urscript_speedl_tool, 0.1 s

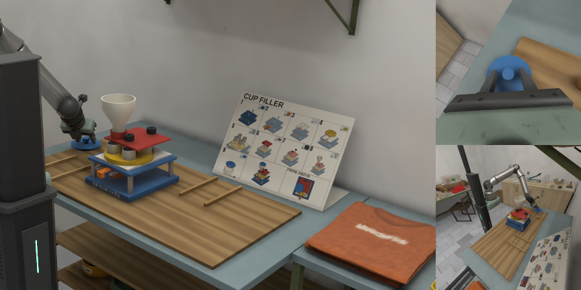R -439 749 1974, 11 74 66, 99 -1 -16, 50. Base. Camera 1590, 2 35 94, 100 -5 0

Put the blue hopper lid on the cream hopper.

speedl(in_tool([0.000, 0.000, 0.000, 0.00, 0.00, 0.00]), a=5)
rq_move(233)
set_base([0.000, 0.000, 0.00])
